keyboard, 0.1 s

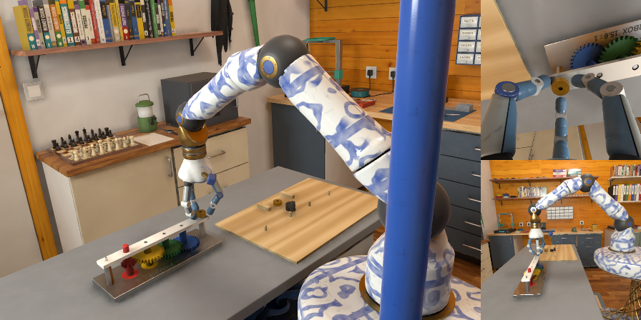R -138 479 991, -1 100 -1, -100 -1 0, 36, tips 0 -26 146, 23 13 147, -22 13 147. Base. Camera 573, -2 33 94, 100 7 0

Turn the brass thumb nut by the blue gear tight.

> d1 q12 x1
